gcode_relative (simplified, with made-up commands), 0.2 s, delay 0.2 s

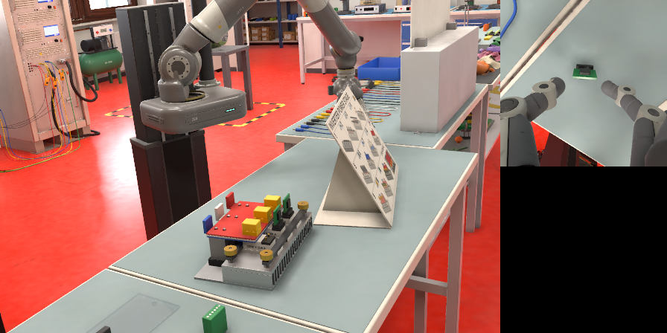R 218 533 79, 0 0 -100, 92 -38 0, 50, tips 0 -38 176, 30 125 157, 0 35 178, -30 125 157. Base. Camera 1519 -767 606, -78 53 -34, 58 81 -8

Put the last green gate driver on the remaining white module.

G91 G1 X0.3 Y0.1 Z-11.3 A0.0 B0.0 C0.0 S48.3
